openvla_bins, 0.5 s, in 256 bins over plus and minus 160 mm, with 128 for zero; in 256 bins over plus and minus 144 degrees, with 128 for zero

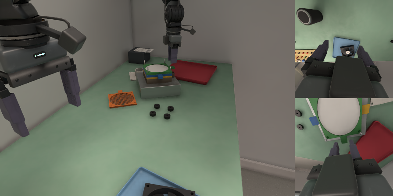R 123 -192 928, 2 87 50, -16 -49 86, 35. L -175 24 336, 2 87 50, 53 -43 73, 94. Base. Camera 453, -2 -87 -50

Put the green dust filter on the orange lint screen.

129 148 141 128 128 128 96 128 128 128 128 128 128 255 128 128 128
